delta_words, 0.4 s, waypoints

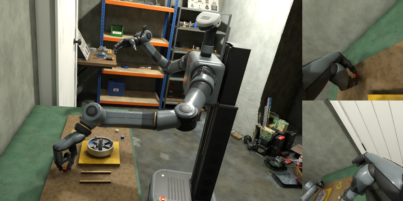R -117 297 1468, -2 38 -92, -100 5 4, 96, tips 17 -13 122, 29 106 124, 6 107 125, -18 107 121. L -240 604 730, 8 96 -28, 84 9 54, 3, tips 16 -31 123, 24 -58 126, 6 -43 69, -13 -41 61. Camera 648, 5 38 92, 99 -13 0

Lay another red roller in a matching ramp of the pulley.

R right 0 L right 2 near 4 tipaway 28 ccw 6 tipleft 9 close 3t502495499i499506498m500500500r500499500
